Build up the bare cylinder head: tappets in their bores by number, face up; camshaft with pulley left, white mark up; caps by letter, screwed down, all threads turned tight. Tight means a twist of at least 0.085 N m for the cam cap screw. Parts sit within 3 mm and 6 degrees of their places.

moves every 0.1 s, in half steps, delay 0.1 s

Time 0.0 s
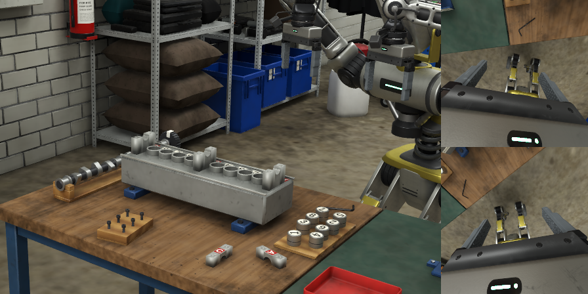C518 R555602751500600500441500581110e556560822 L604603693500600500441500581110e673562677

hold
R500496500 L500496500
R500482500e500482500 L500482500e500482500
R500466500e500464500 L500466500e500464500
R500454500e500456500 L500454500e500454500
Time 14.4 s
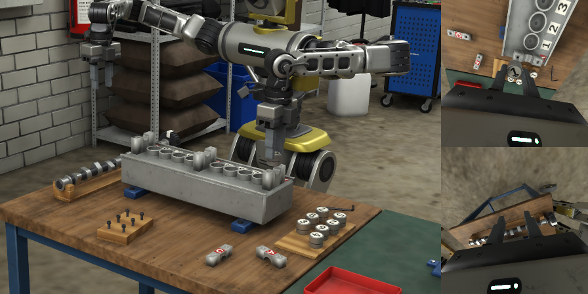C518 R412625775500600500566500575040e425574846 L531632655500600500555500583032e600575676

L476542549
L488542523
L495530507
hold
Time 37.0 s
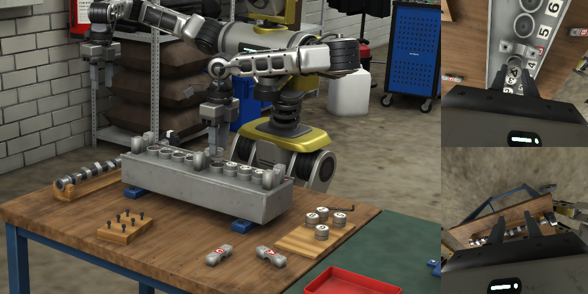C518 R412625775500600500566500575040e425574846 L500642684500600500556500583032e570575672

L501526502
L501524502
L500522500
L500520500
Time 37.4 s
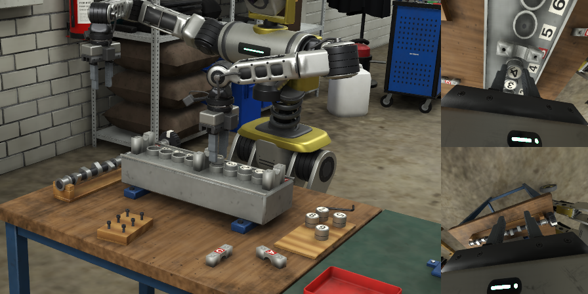C518 R412625775500600500566500575040e425574846 L500647684500600500556500583032e569577672

L500512500
hold
hold
L500502500500500500510
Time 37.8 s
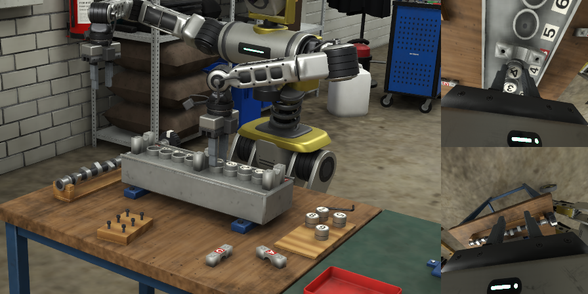C518 R412625775500600500566500575040e425574846 L500649684500600500556500583032e569578671

hold
hold
hold
L500490500
L500474500
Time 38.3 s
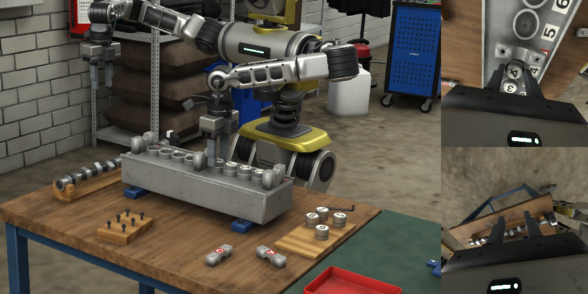C518 R412625775500600500566500575040e425574846 L500649684500600500556500583042e569579671

L513456494
L535442486
L563448476e572482505
L586474469e593494508
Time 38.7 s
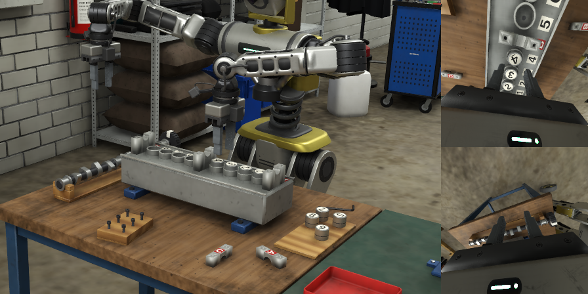C518 R412625775500600500566500575040e425574846 L505639682500600500556500583042e574576672

L600494463e604512512
L602500463e605518519
L602500463
L601500462
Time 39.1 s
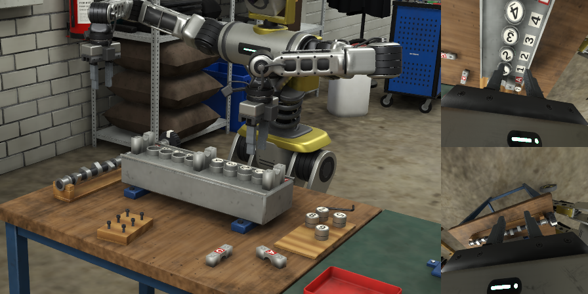C518 R412625775500600500566500575040e425574846 L529637673499600500556500583042e601578676

L601504462
L601506462
L600518463
L594534465
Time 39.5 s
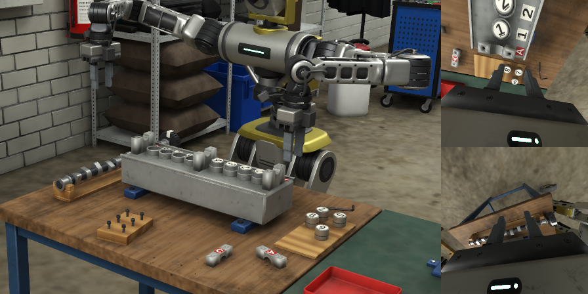C518 R412625775500600500566500575040e425574846 L551639664499600500556500583042e620587685

L586552469
L578566471
L572574473
L566574476
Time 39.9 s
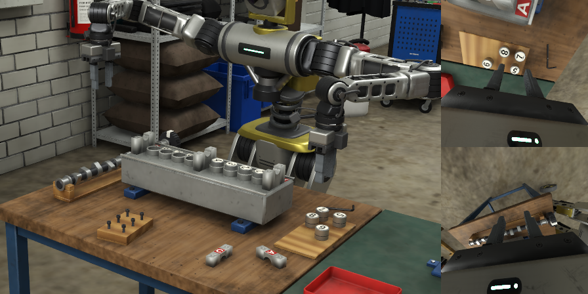C518 R412625775500600500566500575040e425574846 L568652658500600501556500583042e630593694

L551562480
L528546490
L509528495
L502512499
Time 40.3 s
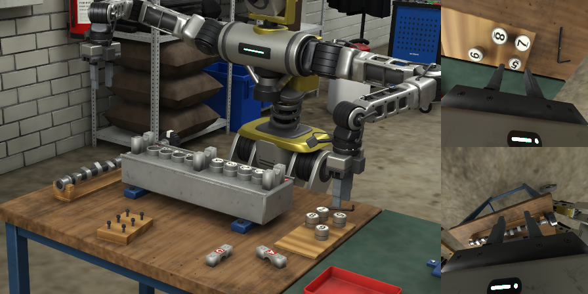C518 R412625775500600500566500575040e425574846 L575662655500600500556500583042e633595697

hold
hold
L498510501
L500522503
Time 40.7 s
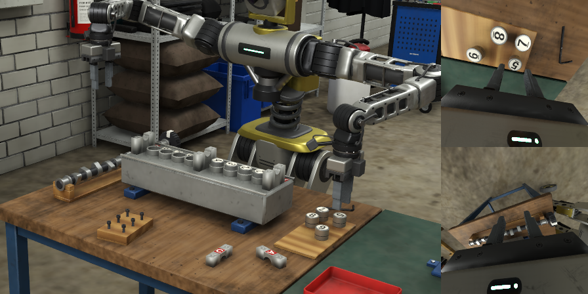C518 R412625775500600500566500575040e425574846 L575664655500600500556500583042e632595696

L500528503
L500528500
L500524500
L500520500
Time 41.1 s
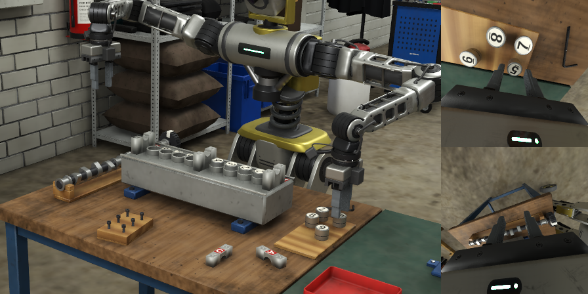C518 R412625775500600500566500575040e425574846 L575669655500600500556500583042e632594696

L500512500
hold
hold
L500500500500500500484
hold
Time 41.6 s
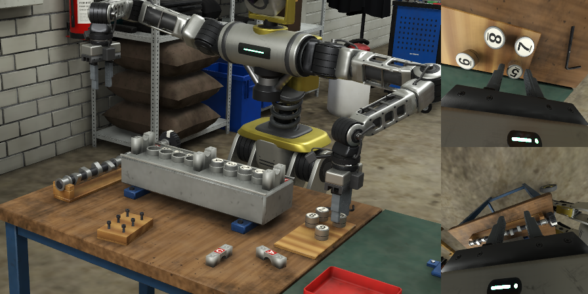C518 R412625775500600500566500575040e425574846 L575671655500600500556500583042e631594695

hold
hold
L500496500
L500482500
L498462501
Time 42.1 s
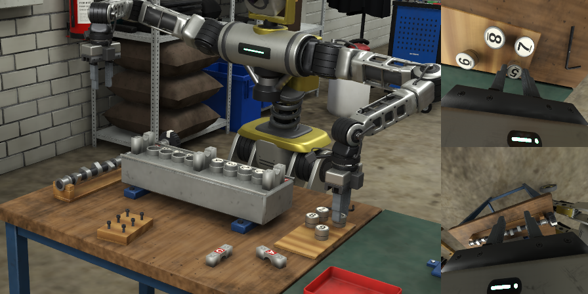C518 R412625775500600500566500575040e425574846 L575671655500600500556500583032e632594695

L488432505
L476410509
L457404518
L443410525
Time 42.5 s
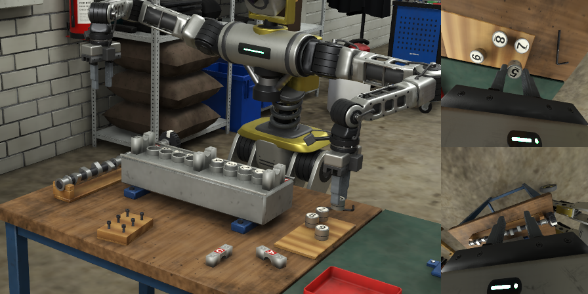C518 R412625775500600500566500575040e425574846 L573658656500600500556500583032e632594696

L432416528
L426422531
L418436533e448460457
L409452538e437450453
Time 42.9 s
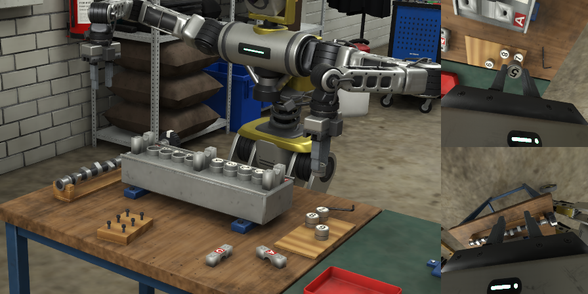C518 R412625775500600500566500575040e425574846 L559639662500600500556500583032e625590689

L403470540
L398488544
L396498544
L396500544
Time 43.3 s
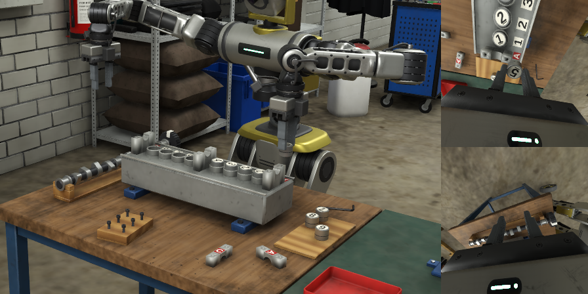C518 R412625775500600500566500575040e425574846 L535632672501600500556500583032e604578677

L394500542e399466473
L394500542e395468481
L397500542e392476489
L397500542e392482496
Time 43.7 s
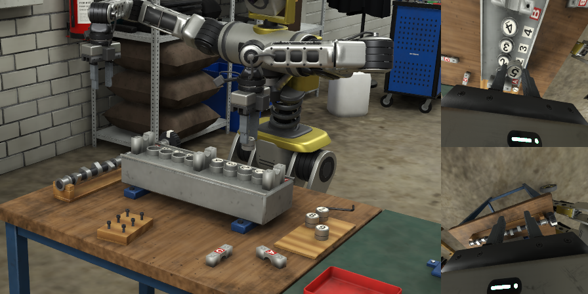C518 R412625775500600500566500575040e425574846 L513632682501600500556500583032e581572673

L396498544e392486505
L397502542e393492512
L410518536e405504515
L426534531e425514513
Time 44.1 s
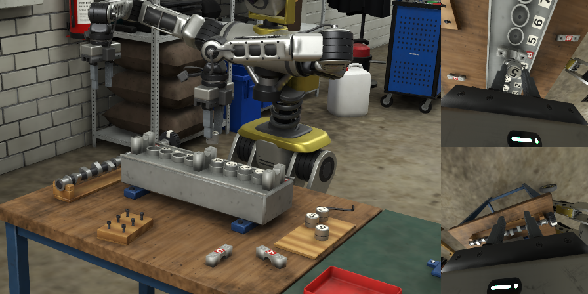C518 R412625775500600500566500575040e425574846 L493632690501600500556499583032e563570674

L457542518e454520507
L484540506e484518500
L497524500
hold
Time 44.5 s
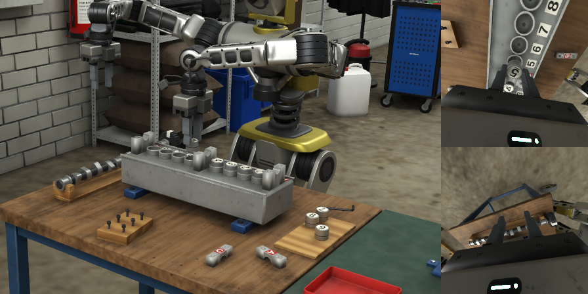C518 R412625775500600500566500575040e425574846 L483640695500600500556500583032e552573676

hold
hold
L503510500
L503520500
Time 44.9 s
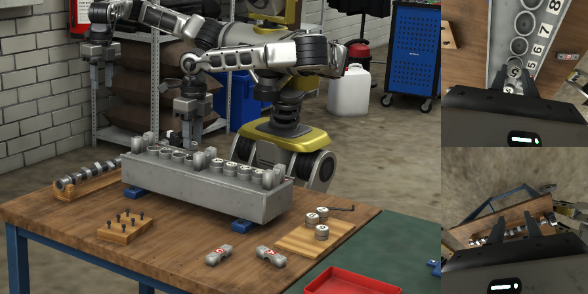C518 R412625775500600500566500575040e425574846 L483641695500600500556500583032e551574676

L503526500
L500524500
L500522500
L500520500
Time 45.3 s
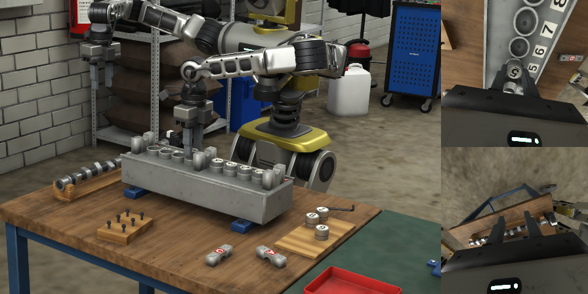C518 R412625775500600500566500575040e425574846 L483647695500600500556500583032e551577676

L500512500
hold
hold
L500502500500500500510
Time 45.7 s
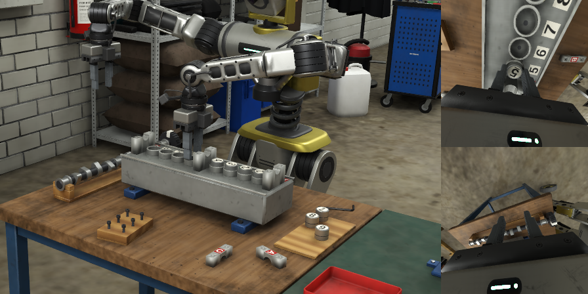C518 R412625775500600500566500575040e425574846 L483649695500600500556500583032e551578675

hold
hold
hold
L500490500
L500476500
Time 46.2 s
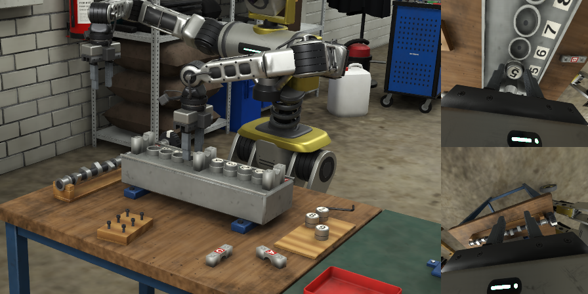C518 R412625775500600500566500575040e425574846 L483649695500600500556500583042e551578675

L509458492
L527442480e534468497
L550446463
L570472449
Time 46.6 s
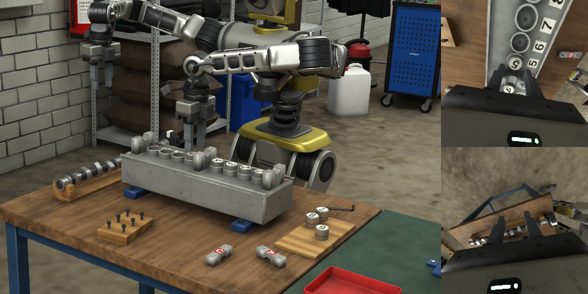C518 R412625775500600500566500575040e425574846 L487639692500600500556500583042e559572674

L580492440
L583500438e592506491
L585500439e590506498
L585500439e588512502
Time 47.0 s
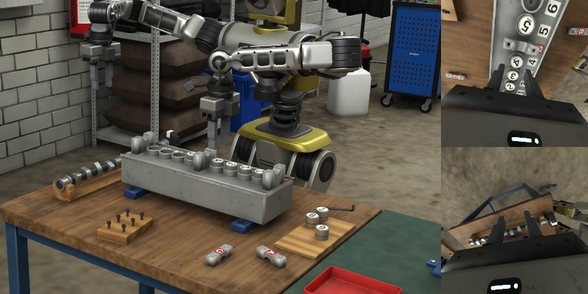C518 R412625775500600500566500575040e425574846 L502637681500600500556500583042e573574672

L585502439e586518506
L583500438e580516511
L583500438e575518515
L583500438e571516519
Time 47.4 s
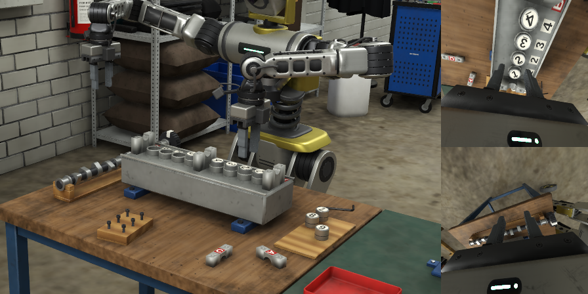C518 R412625775500600500566500575040e425574846 L520637667500600500556500583042e592577673

L585502436
L583506438
L582520442
L576536444
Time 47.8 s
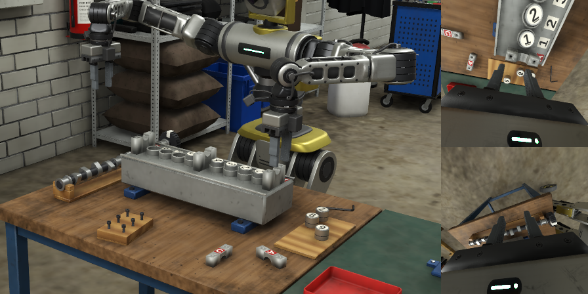C518 R412625775500600500566500575040e425574846 L538638653500600501556500583042e606581677

L568554448
L562568453
L556574458
L550572463
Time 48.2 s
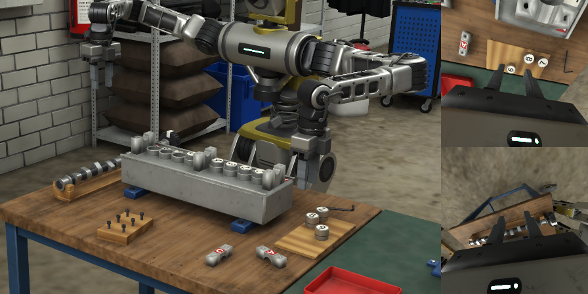C518 R412625775500600500566500575040e425574846 L555651641500600501556499583042e615588681

L538560473
L521544485
L508526494e496500498
L500512500e497494500
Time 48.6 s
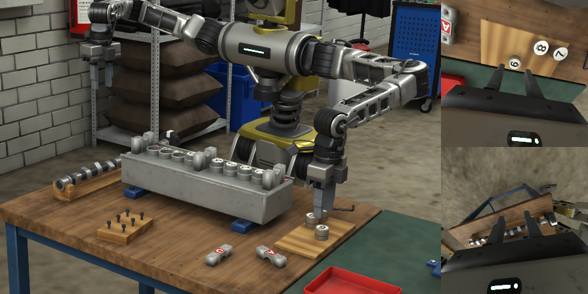C518 R412625775500600500566500575040e425574846 L562662636500600501556499583042e615590681

hold
hold
L500498500
hold
